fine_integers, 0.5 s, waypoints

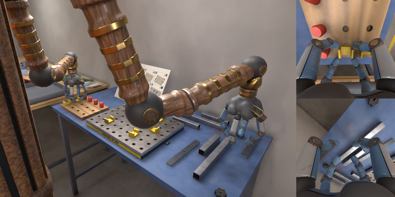R 574 -487 1005, 0 0 -100, 0 100 0, 59, tips 0 -40 179, 39 0 179, 0 40 179, -40 0 179. L 457 573 900, 0 0 -100, -72 -69 0, 60, tips 0 40 179, 40 0 179, 0 -40 179, -41 0 179. Base. Camera -163 -663 1454, 69 61 -39, 67 -74 1
57428,-48713,100524,1,-31395,-15,5945,0,-3951,17874,3947,1,17899,6,3953,17893,-3955,3,17893,45699,57308,90047,28871,-12281,-34,6050,0,3993,17906,4042,15,17925,-2,-4017,17903,-4064,3,17904,0,0,0

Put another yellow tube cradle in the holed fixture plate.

57406,-48722,100529,1,-31405,-16,5963,0,-3962,17873,3970,1,17922,6,3999,17919,-4000,3,17919,45707,57322,89054,28894,-12298,-10,5393,0,3543,17906,3542,15,17926,-2,-3617,17903,-3664,3,17904,0,1,3
